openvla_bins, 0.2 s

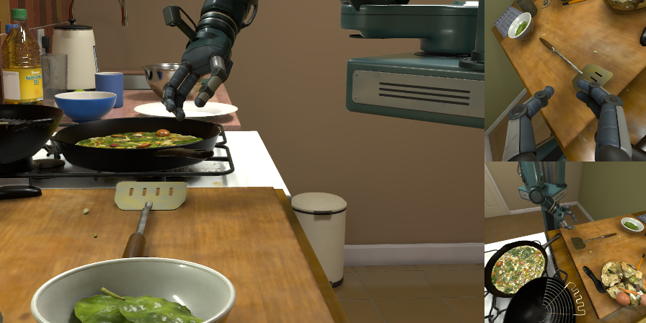R -73 -79 957, -24 78 -57, -76 22 62, 31, tips 0 -23 122, 10 23 123, -10 22 123. Camera 1212, 1 -97 -22

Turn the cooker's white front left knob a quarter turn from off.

136 117 170 116 171 106 76 128 128 128 128 128 128 128 128 128
